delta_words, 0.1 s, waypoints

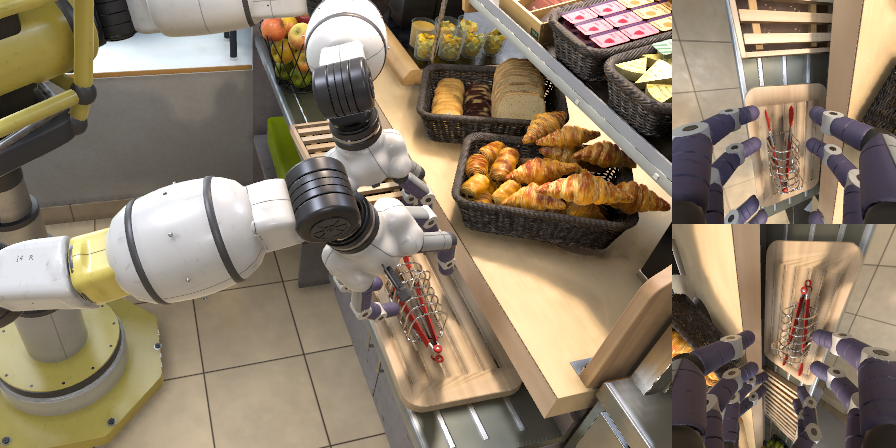R 197 757 704, 51 78 37, -72 62 -32, 92, tips 29 -59 234, 29 58 235, -29 58 235, -29 -59 235. L 172 790 869, 34 93 10, 91 -36 20, 79, tips 29 53 234, 29 -52 234, -29 -52 234, -29 52 234. Camera 930, 6 68 73, 100 -9 0

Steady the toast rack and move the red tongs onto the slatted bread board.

R right 27 down 8 away 8 cw 7 tipleft 3 open 1t500499500i500500500m500500500r500500500 L right 8 down 22 near 1 tipaway 1 ccw 3 tipleft 1 open 1t500500500i500499501m500499501r500500501
